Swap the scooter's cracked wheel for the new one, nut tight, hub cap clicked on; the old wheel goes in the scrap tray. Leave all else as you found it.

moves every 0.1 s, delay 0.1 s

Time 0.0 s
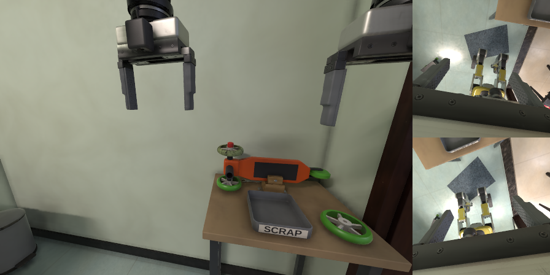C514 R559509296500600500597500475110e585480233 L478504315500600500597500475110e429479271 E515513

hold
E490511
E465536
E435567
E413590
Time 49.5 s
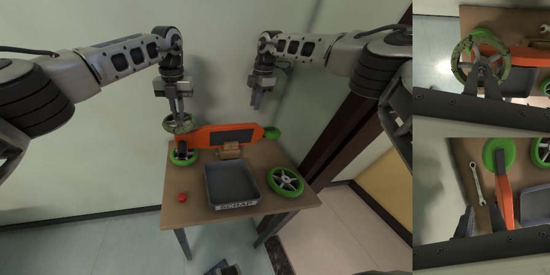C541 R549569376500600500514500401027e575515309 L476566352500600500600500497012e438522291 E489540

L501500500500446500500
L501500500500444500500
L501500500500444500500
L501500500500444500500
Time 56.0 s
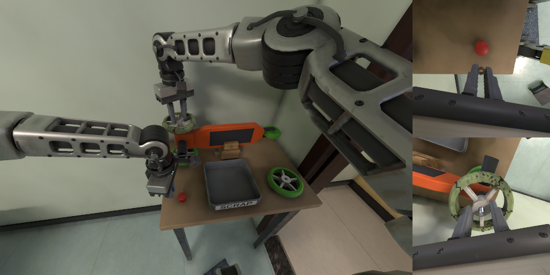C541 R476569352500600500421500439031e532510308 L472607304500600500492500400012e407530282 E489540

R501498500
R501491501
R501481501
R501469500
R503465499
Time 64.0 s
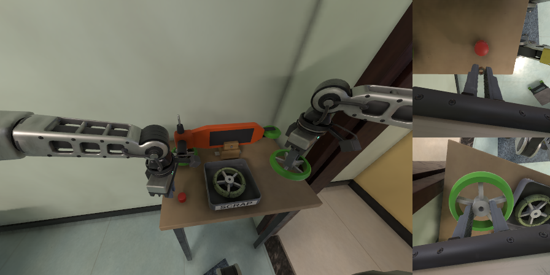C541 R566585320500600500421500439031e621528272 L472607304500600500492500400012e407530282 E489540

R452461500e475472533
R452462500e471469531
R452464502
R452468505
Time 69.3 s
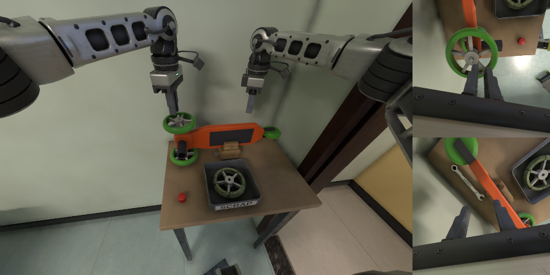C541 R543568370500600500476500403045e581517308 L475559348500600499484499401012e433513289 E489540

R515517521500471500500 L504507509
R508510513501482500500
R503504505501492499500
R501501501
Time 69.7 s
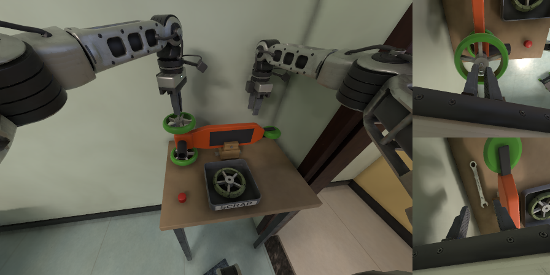C541 R549575378500600500513500401045e575523311 L476561352500600500484500401012e440515290 E489540

R500500500500500500500
hold
hold
L499501500
L499503499
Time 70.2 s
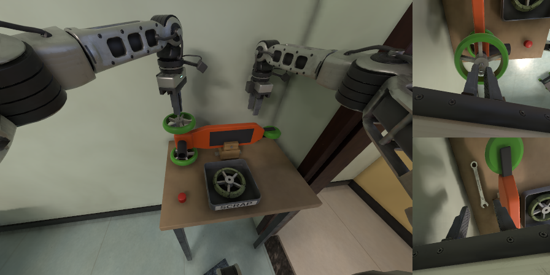C541 R549575378500600500513500401045e575523311 L476561352500600500484500401012e440515290 E489540

L500505499
L500505500
L500505500
L500504500
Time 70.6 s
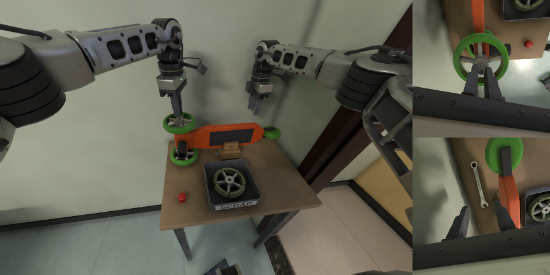C541 R549575378500600500513500401045e575523311 L476563352500600500484500401012e439516290 E489540

L500504500
L500505500
L500505500
L500505500
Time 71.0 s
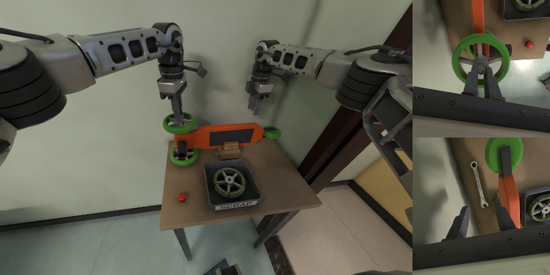C541 R549575378500600500513500401045e575523311 L476565352500600500484500401012e439517290 E489540

L500504500
hold
hold
L500501500500524500500
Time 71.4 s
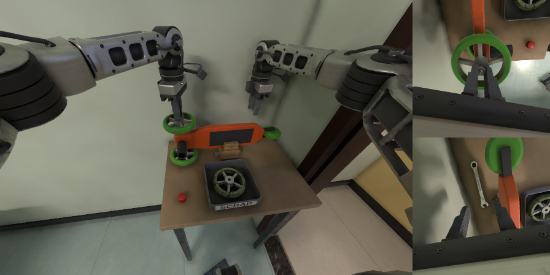C541 R549575378500600500513500401045e575523311 L476566352500600500484500401012e438517291 E489540

L500501500500547500500
L500501500500556500500
L500501500500556500500
L500501500500557500500
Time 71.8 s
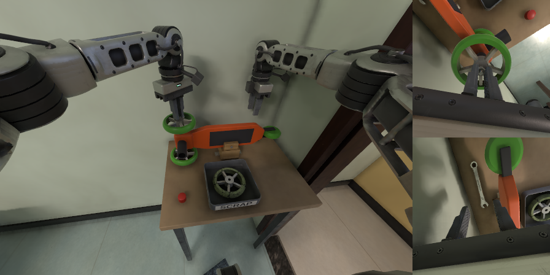C541 R549575378500600500513500401045e575523311 L476566352500600500428500431012e438518291 E489540

L500501500500557500500
L500501500500557500500
L501501500500557500500
L501501500500556500500
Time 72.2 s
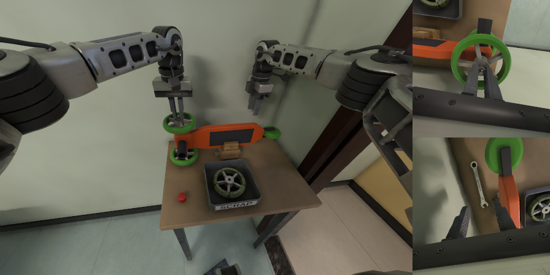C541 R549575378500600500513500401045e575523311 L476566352500600500400500507012e438519291 E489540

L501501500500556500500
L501501500500557500500
L501501500500557500500
L501500500500557500500
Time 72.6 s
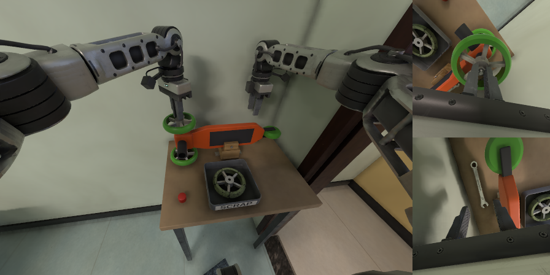C541 R549575378500600500513500401045e575523311 L476566352500600500438500579012e438520291 E489540

L501500500500557500500
L501500500500557500500
L501500500500557500500
L501500500500557500500
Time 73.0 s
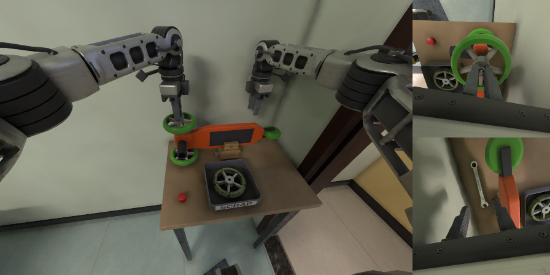C541 R549575378500600500513500401045e575523311 L476566352500600500517500598012e438521291 E489540

L501500499500556500500
L501500499500556500500
L501500499500557500500
L501500499500557500500
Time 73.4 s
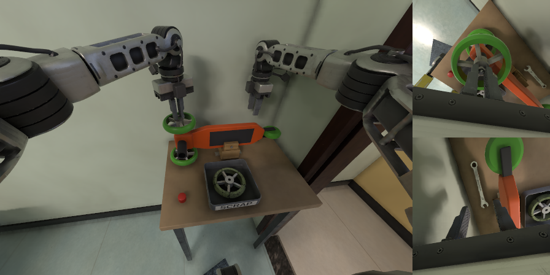C541 R549575378500600500513500401045e575523311 L476566352500600500585500553012e438521291 E489540

L501500499500553500500
L501500499500534500500
hold
hold
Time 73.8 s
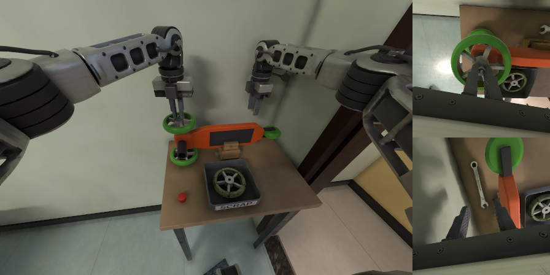C541 R549575378500600500513500401045e575523311 L476566352500600500600500495012e438522291 E489540

hold
L501500499500500500510
L501500499500500500509
hold
hold
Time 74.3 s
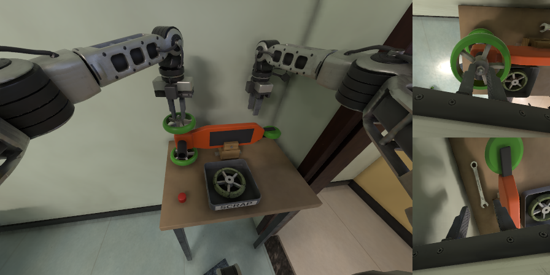C541 R549575378500600500513500401045e575523311 L476566352500600500600500494021e438522291 E489540

L499500500500487500500
L499499500500463500500
L500499500500447500500
L500500500500442500500
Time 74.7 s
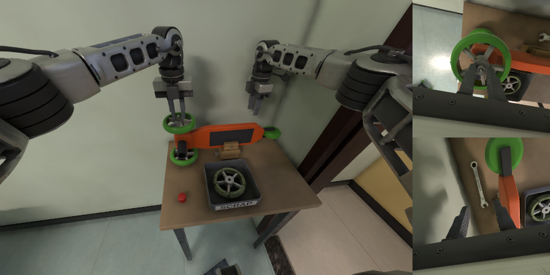C541 R549575378500600500513500401045e575523311 L476566352500600500598500519021e438521291 E489540

L500500500500441500500
L500500500500441500500
L500500500500441500500
L500500500500441500500
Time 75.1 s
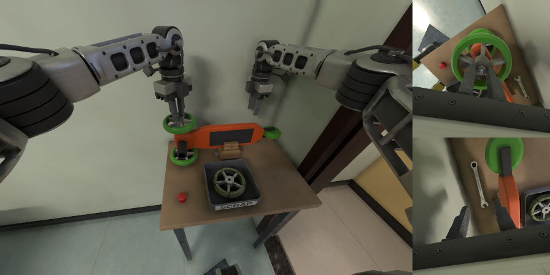C541 R549575378500600500513500401045e575523311 L476566352500600500550500587021e438521291 E489540

L500500500500441500500
L500500500500441500500
L500500500500441500500
L500500500501441500500
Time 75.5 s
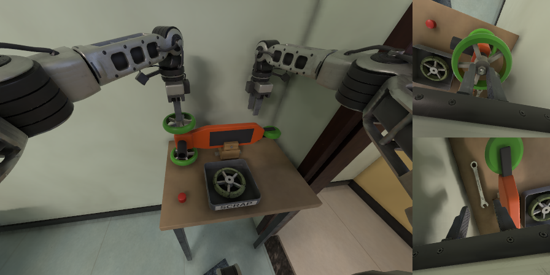C541 R549575378500600500513500401045e575523311 L476566352500600500465500594021e438521291 E489540

L500500501501441500500
L500500500500441500500
L500500500500441499500e501494500
L500500500500441500500
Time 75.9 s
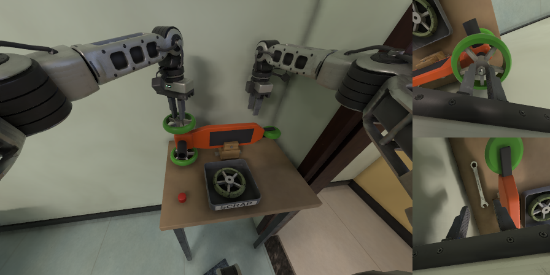C541 R549575378500600500513500401045e575523311 L476566352500600500406500534021e438520291 E489540

L500499500500440500500
L501500500500441500500
L499500500500441500500
L500500500500441500500
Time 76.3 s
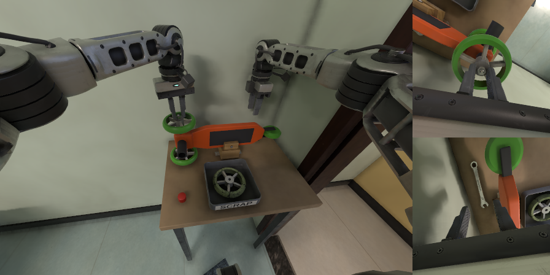C541 R549575378500600500513500401045e575523311 L476566352500600500414500449021e438518291 E489540

L500500500500441500500
L500500500500441500500
L500500500500441500500
L500500500500441500500
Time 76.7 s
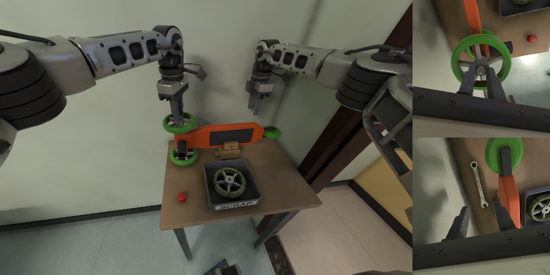C541 R549575378500600500513500401045e575523311 L476566352500600500483500401021e438517290 E489540

L500500500500454500500
L500500500500477500500
L500500500500494500479
hold
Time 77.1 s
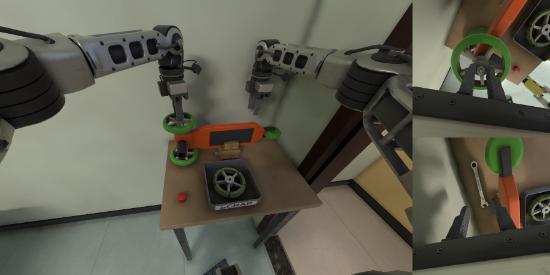C541 R549575378500600500513500401045e575523311 L476566352500600500545500411021e439516290 E489540

hold
hold
L500500499500513500500
L500500499500536500500
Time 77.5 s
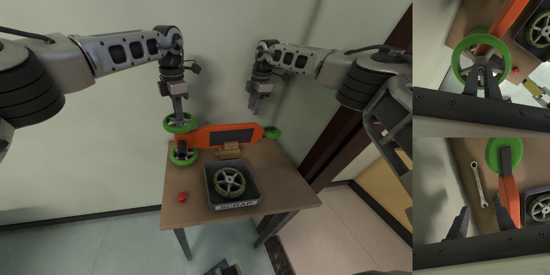C541 R549575378500600500513500401045e575523311 L476566352500600500544500410012e439516290 E489540

L500500499500553500500
L500500499500559500500
L500500500500559500500
L500500500500559500500
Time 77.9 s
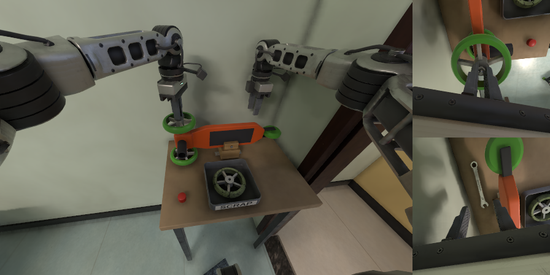C541 R549575378500600500513500401045e575523311 L476566352500600500469500405012e438517290 E489540

L500500500500559500500
L500500500500559500500
L500500500500559500500
L500500500500559500500
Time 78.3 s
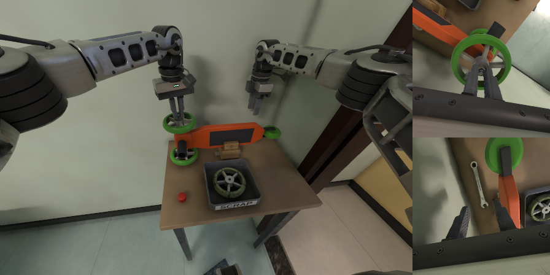C541 R549575378500600500513500401045e575523311 L476566352500600500407500462012e438518291 E489540

L500500500500559500500
L501500500500559500500
L501500500500559500500
L501500500500559500500
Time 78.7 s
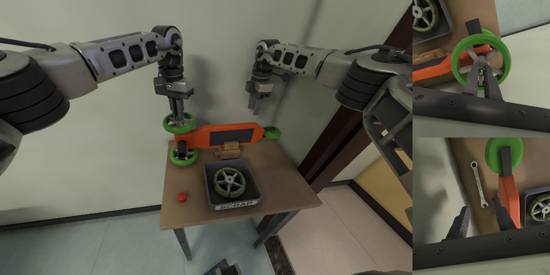C541 R549575378500600500513500401045e575523311 L476566352500600500411500546012e438519291 E489540

L501500500500559500500
L501500500500559500500
L501500500500559500500
L501500500500559500500
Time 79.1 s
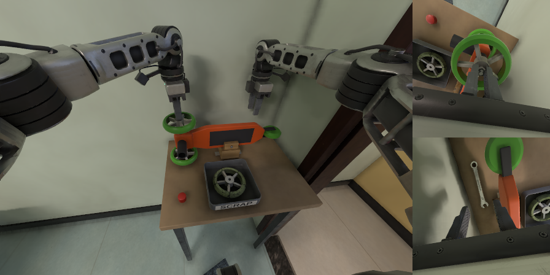C541 R549575378500600500513500401045e575523311 L476566352500600500478500598012e438520291 E489540

L501500500500560500500
L501500500500560500500
L501500499500559500500
L501500499500559500500
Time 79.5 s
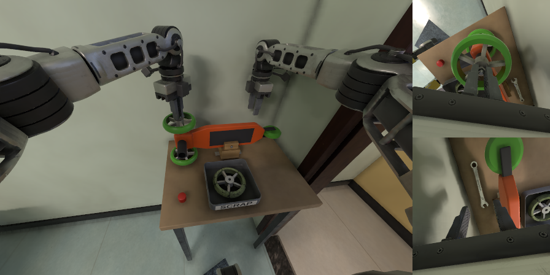C541 R549575378500600500513500401045e575523311 L476566352500600500561500579012e438521291 E489540

L501500499500559500500
L501500499500559500500
L501500499500546500500
L501500499500523500500
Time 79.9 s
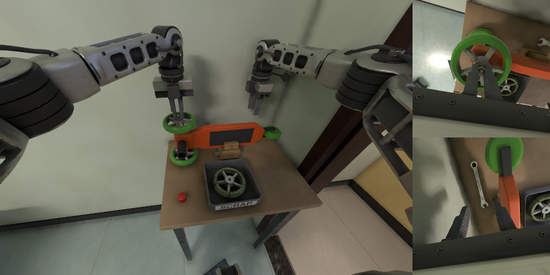C541 R549575378500600500513500401045e575523311 L476566352500600501600500506012e438521291 E489540

hold
hold
L501500499499500500510
L501500499499500500509
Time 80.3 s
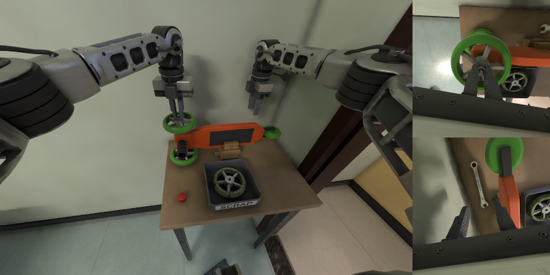C541 R549575378500600500513500401045e575523311 L476566352500600501600500495012e438521291 E489540

hold
hold
L499500500500496500500
L499500500500475500500
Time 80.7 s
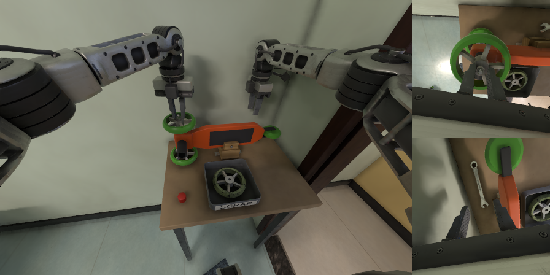C541 R549575378500600500513500401045e575523311 L476566352500600500600500495021e438521291 E489540

L500501500500453500500
L500501500500443500500
L500500500500442500500
L500499500500441500500
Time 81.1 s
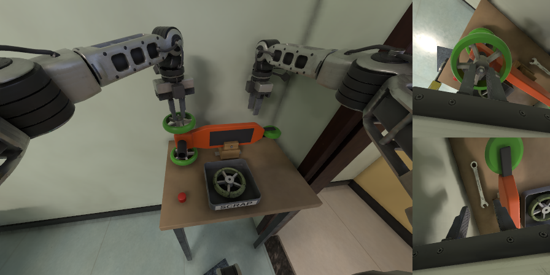C541 R549575378500600500513500401045e575523311 L476567352500600500581500558021e438521291 E489540

L500500500500441500500
L500500500500441500500
L500500500500441500500
L500500500500441500500
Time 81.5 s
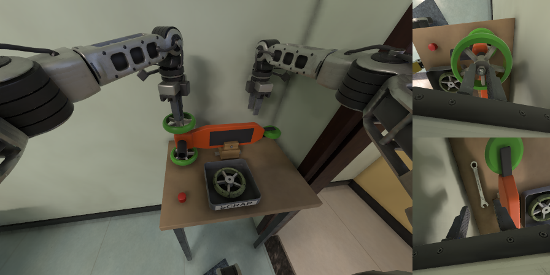C541 R549575378500600500513500401045e575523311 L476566352500600500508500600021e438521291 E489540

L500500500500441500500
L500500500500441500500
L500500500500441500500
L500500500500441500500
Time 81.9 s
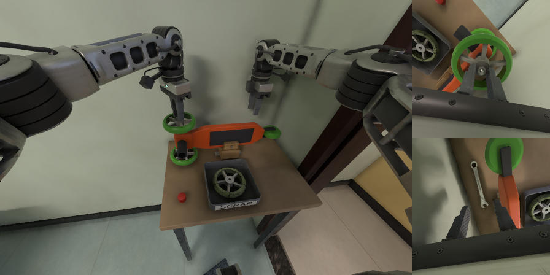C541 R549575378500600500513500401045e575523311 L476567352500600500429500570021e438520291 E489540

L500500500500441500500
L500500500500441500500e501494500
L500500500500441500500
L500500500500441500500
